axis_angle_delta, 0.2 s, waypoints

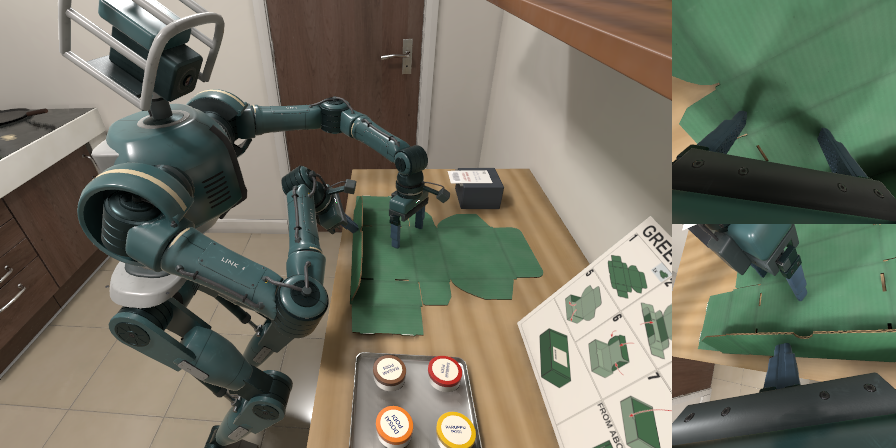R 396 66 843, 52 32 -79, 26 -94 -21, 0. L 539 102 796, 0 -3 -100, -61 -79 2, 99. Base. Camera 453 -740 1417, -10 82 -57, 100 8 -6

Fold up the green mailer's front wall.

right position: 2.6 0.1 -0.9; rotation: -0.67 0.74 0.00 1.6
left position: -0.3 0.2 -0.9; rotation: 0.81 0.58 -0.09 0.8; gripper: 10.0
base: 0.0 0.0 0.0
